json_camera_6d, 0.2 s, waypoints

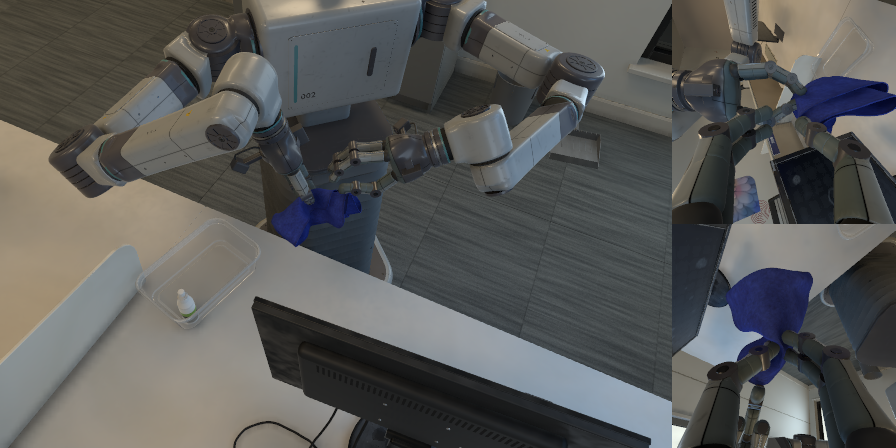R -54 -56 895, 31 58 75, -35 -67 66, 2, tips 0 -13 146, 12 6 147, -12 6 148. L 11 -74 853, -92 29 28, 39 55 73, 24, tips 0 21 146, 12 -20 147, -12 -20 146. Camera 1080, 4 -61 -79
{"right": {"position": [-0.054, -0.056, 0.895], "rotation": [-0.884, 0.467, 0.006, -0.348, -0.668, 0.657], "gripper": 0.002, "thumb": [0.000, -0.013, 0.146], "index": [0.012, 0.006, 0.147], "middle": [-0.012, 0.006, 0.148]}, "left": {"position": [0.011, -0.074, 0.853], "rotation": [-0.057, -0.781, 0.622, 0.394, 0.554, 0.733], "gripper": 0.024, "thumb": [0.000, 0.021, 0.146], "index": [0.012, -0.020, 0.147], "middle": [-0.012, -0.020, 0.146]}}

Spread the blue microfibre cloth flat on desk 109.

{"right": {"position": [-0.053, -0.057, 0.895], "rotation": [-0.884, 0.467, 0.005, -0.349, -0.668, 0.657], "gripper": 0.000, "thumb": [0.000, -0.003, 0.142], "index": [0.012, -0.002, 0.144], "middle": [-0.012, -0.002, 0.144]}, "left": {"position": [0.008, -0.070, 0.859], "rotation": [-0.058, -0.781, 0.622, 0.393, 0.555, 0.733], "gripper": 0.024, "thumb": [0.000, 0.021, 0.145], "index": [0.012, -0.020, 0.147], "middle": [-0.012, -0.020, 0.146]}}
